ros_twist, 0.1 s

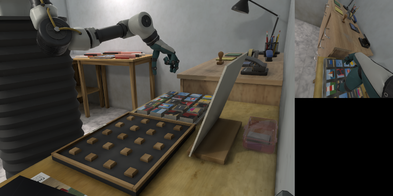R 442 -373 140, 0 1 -100, 98 -20 0, 74, tips 15 2 124, 24 89 125, 6 93 125, -10 40 67, -21 39 60. Base. Camera -139 -1047 292, 56 78 -29, 80 -59 -5

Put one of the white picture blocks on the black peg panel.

twist: {linear: {x: 0.105, y: 0.041, z: -0.122}, angular: {x: -0.02, y: -0.02, z: -1.35}}
gripper: {position: 0.052}
thumb: {thumb_x: -0.001, thumb_y: 0.029, thumb_z: 0.001}
index: {index_x: 0.000, index_y: 0.000, index_z: 0.000}
middle: {middle_x: 0.000, middle_y: -0.030, middle_z: 0.000}
ring: {ring_x: 0.000, ring_y: 0.000, ring_z: 0.000}
little: {little_x: 0.000, little_y: 0.000, little_z: 0.000}
cmd_vel: {linear: {x: 0.000, y: 0.000}, angular: {z: 0.00}}
